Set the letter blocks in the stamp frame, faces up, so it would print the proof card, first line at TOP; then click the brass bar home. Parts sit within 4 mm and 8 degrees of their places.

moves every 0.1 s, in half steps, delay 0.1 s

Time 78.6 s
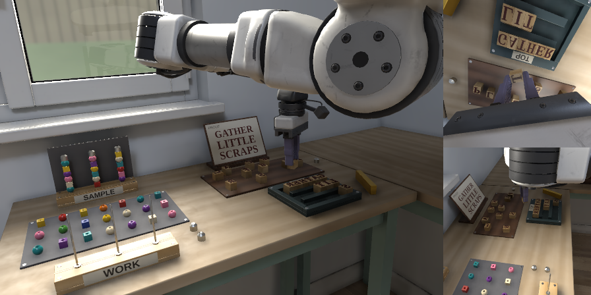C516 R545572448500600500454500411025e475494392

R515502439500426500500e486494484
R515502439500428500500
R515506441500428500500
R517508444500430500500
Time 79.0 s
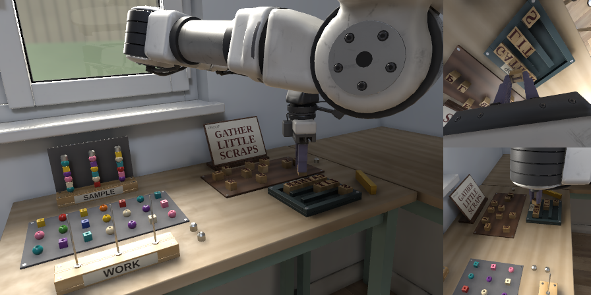C516 R548573435500600500505500400025e472492389

R513510455500440500500
R508510467500456498500
R504516482500476498500
R503522494
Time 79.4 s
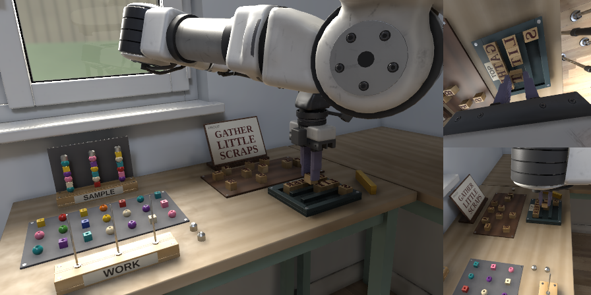C516 R550575426500600500542500409025e471493388

R502518500
hold
hold
hold
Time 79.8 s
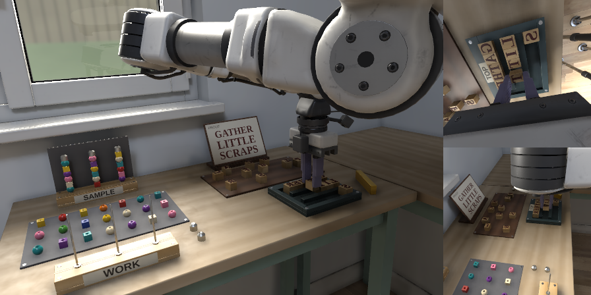C516 R550578426500600500543500410025e472494389

R500502500
R502506500500498500500
R502510500
R502512502
R502512502
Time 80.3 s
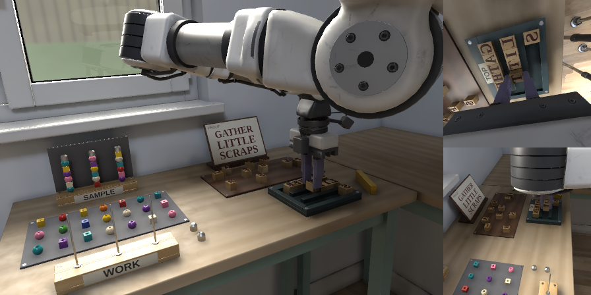C516 R551579426500600500544500410025e472495389

R502512500
R502512500
R502508500
R504504502
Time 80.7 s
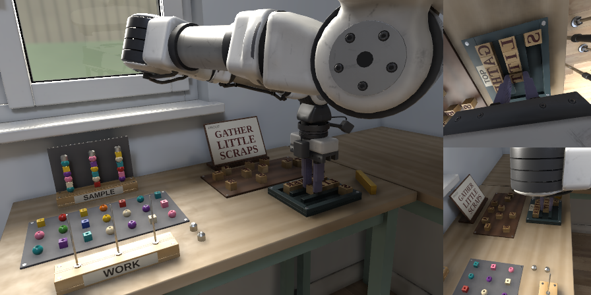C516 R551582427500600500544500410025e472496390

hold
hold
hold
R500502500500500500510
R500502500500500500505
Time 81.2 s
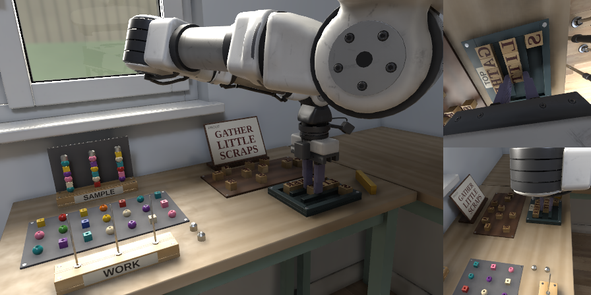C516 R551582427500600500544500410025e473496390

hold
hold
R500490500
R500472500
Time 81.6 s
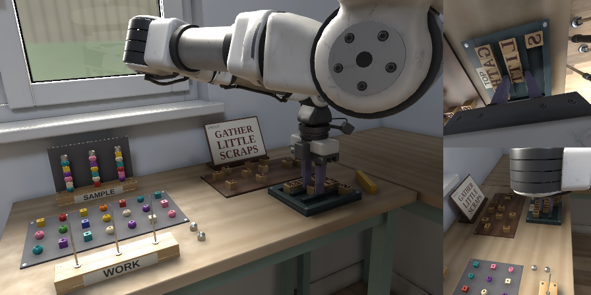C516 R551582427500600500544500410030e473496390

R498462514
R493468543
R490480571500500500504
R490486587
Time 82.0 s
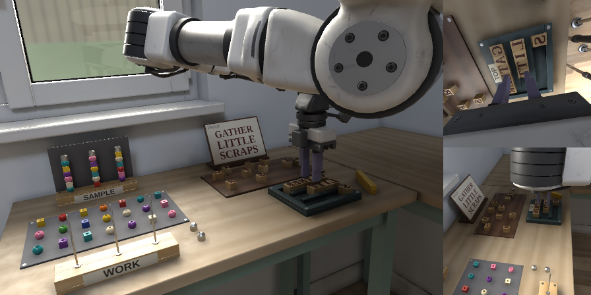C516 R550575435500600500544500410030e474493391

R489490593500500500507
R489494597
R489498597
R489502595500502502500
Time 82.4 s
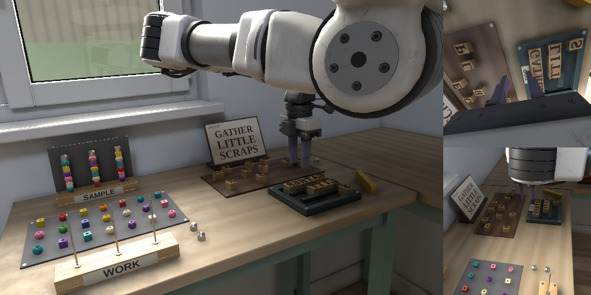C516 R548574455501600500544500410037e480495397

R487508593
R488516589
R489518579
R493516560
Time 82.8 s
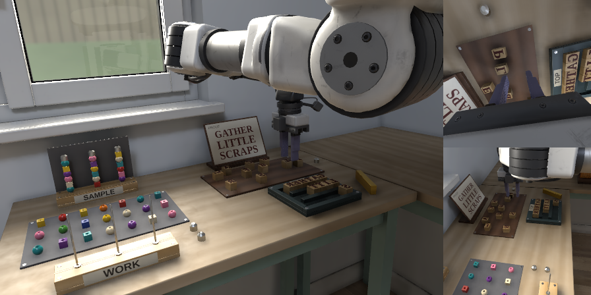C516 R546576473500600499543499410037e489499405

R496512536
R498506516
hold
R500500500
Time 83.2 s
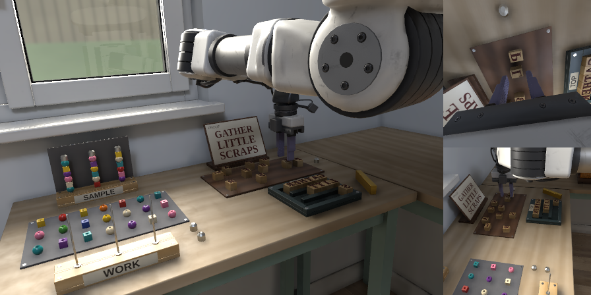C516 R545577478500600500543500410037e492501407

hold
hold
R500510500
R502520500500498500500
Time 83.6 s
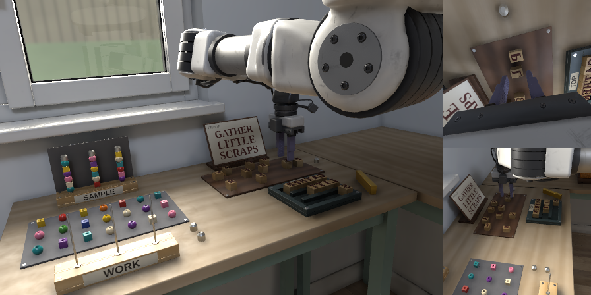C516 R545578478500600500543500410037e492501407

R502524500
R500520500
R500512500
hold
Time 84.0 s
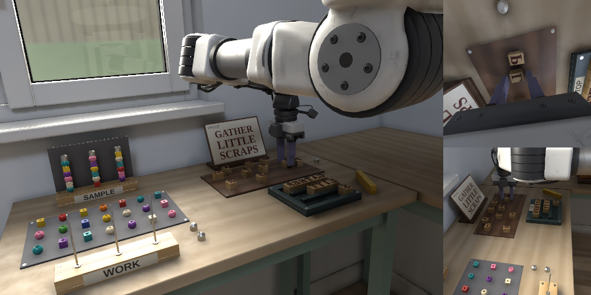C516 R545582478500600500544500410037e493503407

hold
R500500500500500500477
hold
hold
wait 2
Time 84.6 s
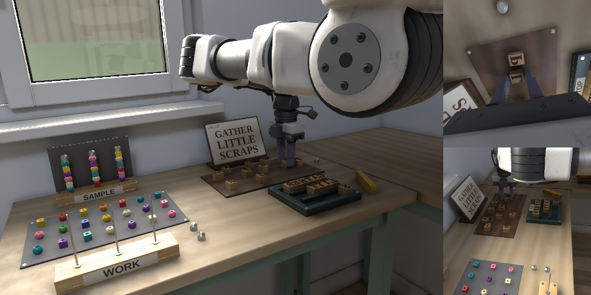C516 R545582478500600500544500410025e493504407

hold
R500496500
R500476500
R501456494
R500454468
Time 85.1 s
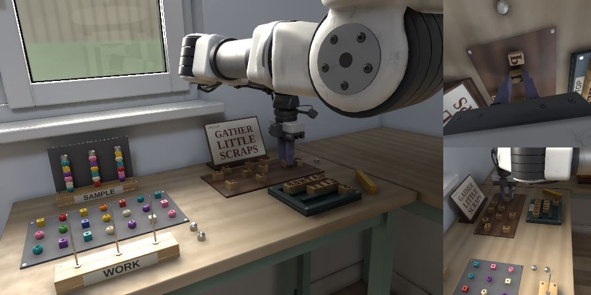C516 R545579478500600500544500410025e492501406

R499468439
R500480417
R501486407
R501492402
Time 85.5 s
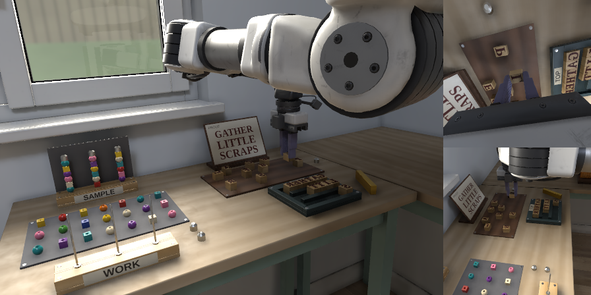C516 R545573465499600501544501410025e483495399

R501496402
R501500402
R501502402
R501506402
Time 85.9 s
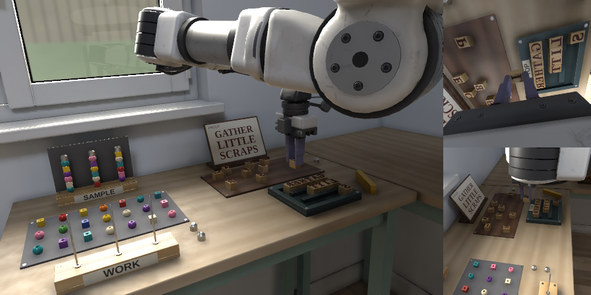C516 R546572444499600500544501410025e474492391

R503508406
R501510422
R500512446
R501520472
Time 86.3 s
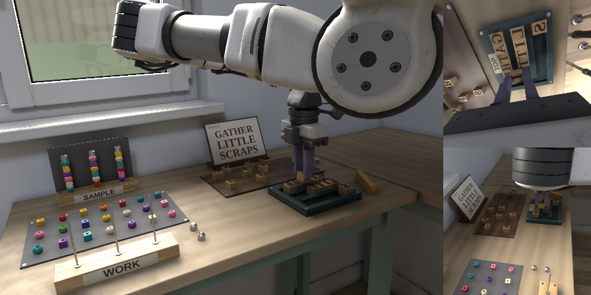C516 R546574426500600500544500410025e469491385

R501524490
R500518498
hold
hold
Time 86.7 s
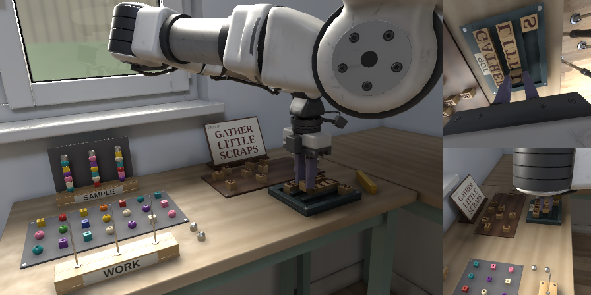C516 R546578424500600500544500410025e469492385

hold
R500502502
R500506502500502500500
R502510500
R504512500
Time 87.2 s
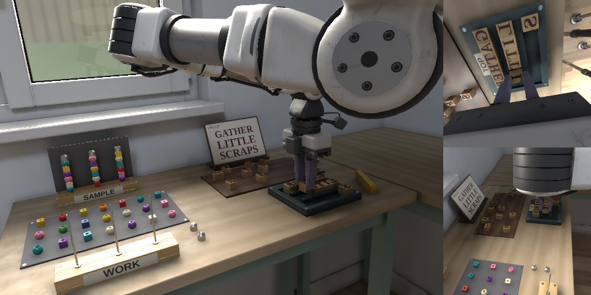C516 R546579424500600500544500410025e469493385

R504512502
R504510502
R504510500
R504508500
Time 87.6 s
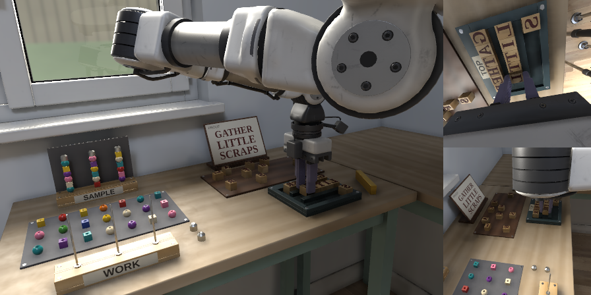C516 R547581424500600500543500410025e470494386

R504506502
hold
hold
R500500500500500500510
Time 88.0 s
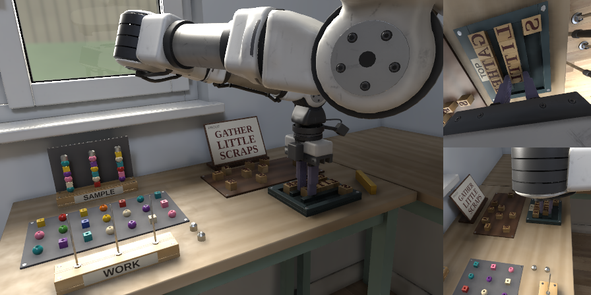C516 R547582425499600500544500410025e470495387

R500500500500500500505
hold
hold
hold
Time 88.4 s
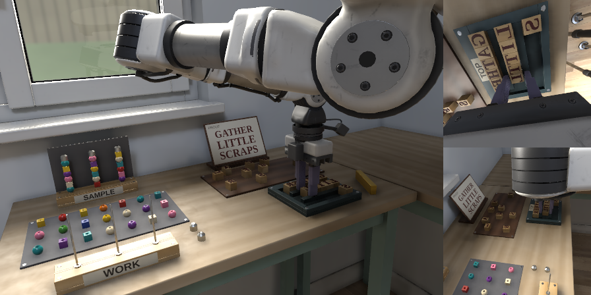C516 R547582425499600500543500410030e470495387

R500484500
R500466502
R491462525
R484474554500498500503
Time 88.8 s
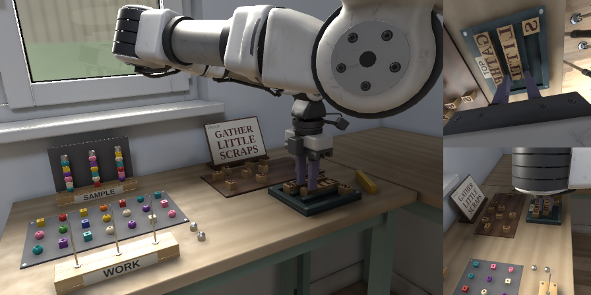C516 R547577427499600500543500410030e470492386

R477484578500496500500
R473488590500496500506
R471492593
R473494595500498500500
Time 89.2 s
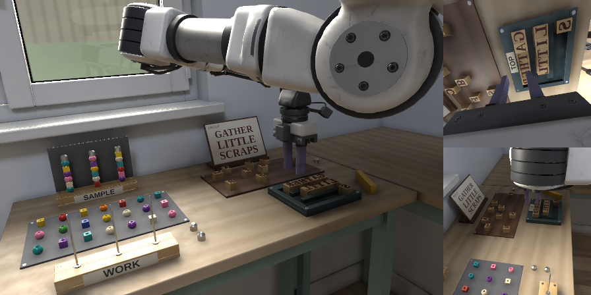C516 R541574444500600499546500411036e473492390

R473498595500496500500
R473500595
R471504595502496500500
R471508595502496500503
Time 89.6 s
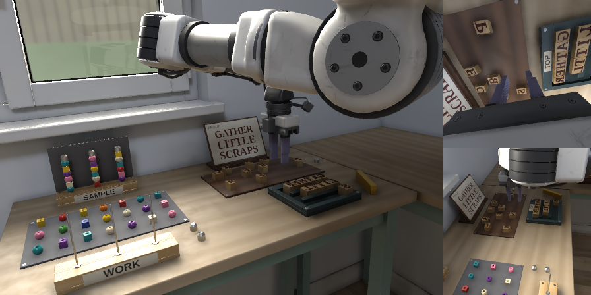C516 R535574464500600499548499412036e479496396

R473512591502496500500
R474516586
R478516570502498500500
R484514550
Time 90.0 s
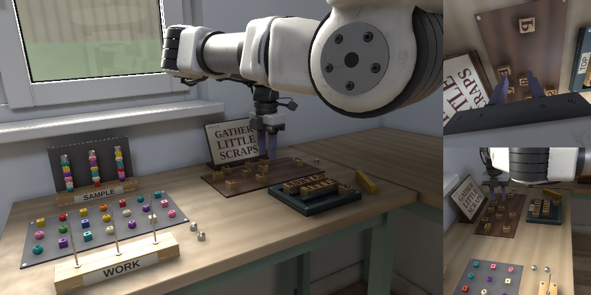C516 R530576482500600500550500413039e488501404

R493510527
hold
hold
R500498500500500500500
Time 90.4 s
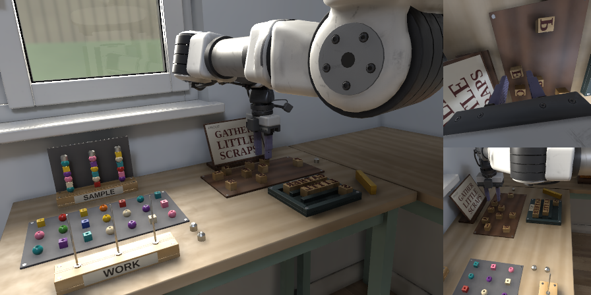C516 R529578485500600500550500413039e490502405

hold
R500500500
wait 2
R500510500
R502520500500498500500
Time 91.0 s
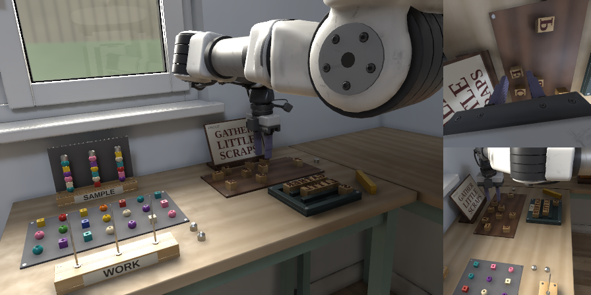C516 R529578485500600500550500413039e490502405

R502524500
R502520500
R500512500
hold
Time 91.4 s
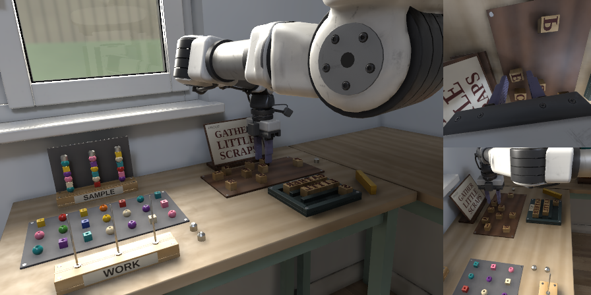C516 R529582485500600500551500414039e491504406

hold
R500500500500500500475
hold
hold
hold
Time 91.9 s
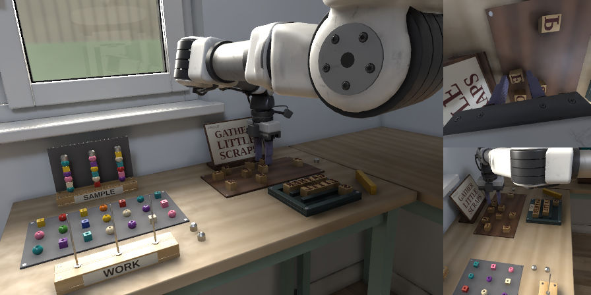C516 R529582485500600500551500414026e491504406

hold
hold
R500496500
R500476500
R501456494
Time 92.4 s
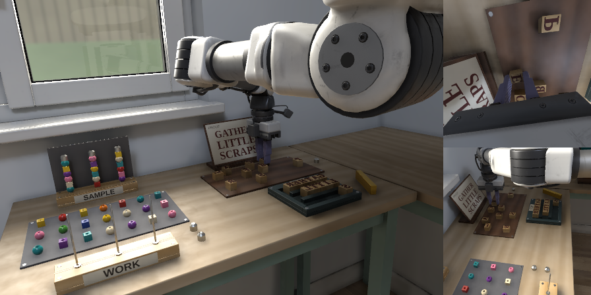C516 R529581485500600500551500414025e490504405

R506456468500502500500
R511470439
R514480417500502500500
R517484409500502500500
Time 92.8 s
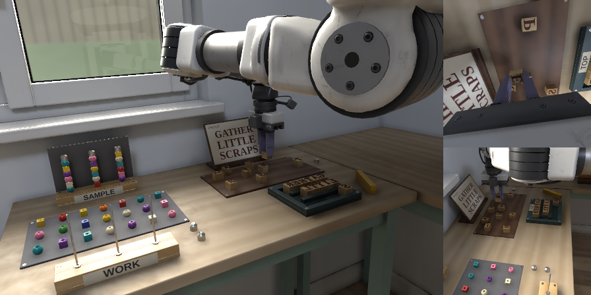C516 R531573475500600501549501413025e483497400

R519490404498504500500
R520496402498504500500e459486459
R520500402498504500500e460492459
R519500404
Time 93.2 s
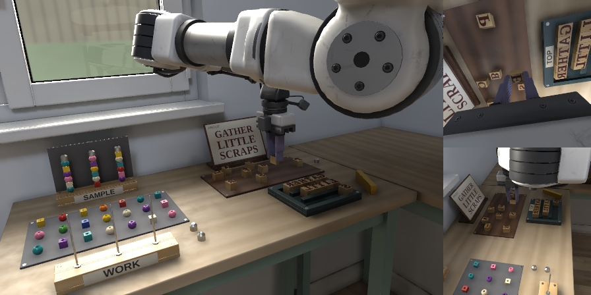C516 R535572454500600500547501412025e474494391

R519500404500504500500
R517502403
R517506403498504498500
R519510408
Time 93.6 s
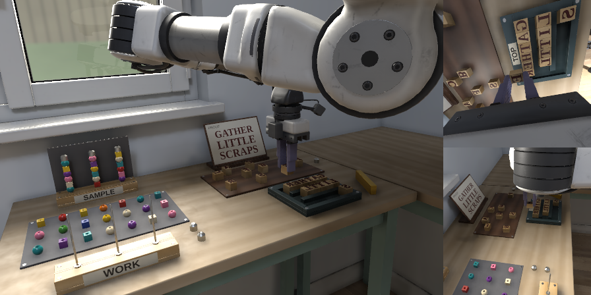C516 R539573434500600501545501411025e467491383

R515512423498502500500
R510512445500502500500
R505518472
R503522490
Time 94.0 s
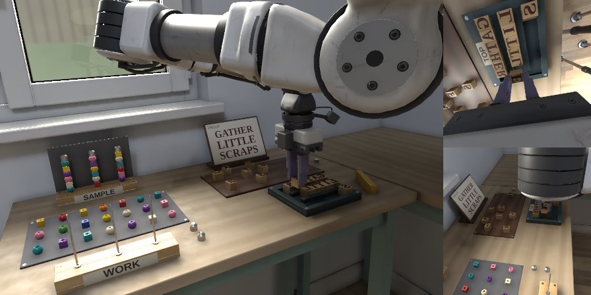C516 R541576422500600500544500410025e465491380

R500516500
R500506500
R500502500
hold
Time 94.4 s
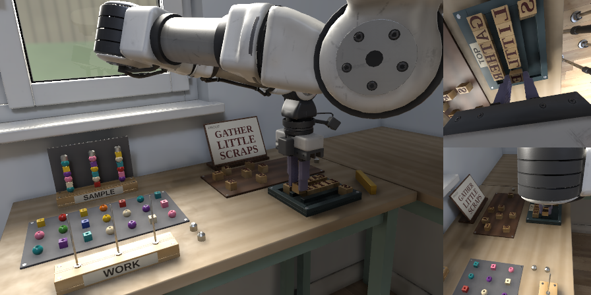C516 R541578422500600500544500410025e465492380

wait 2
R500502500
R500506500
R502510500
R504512502
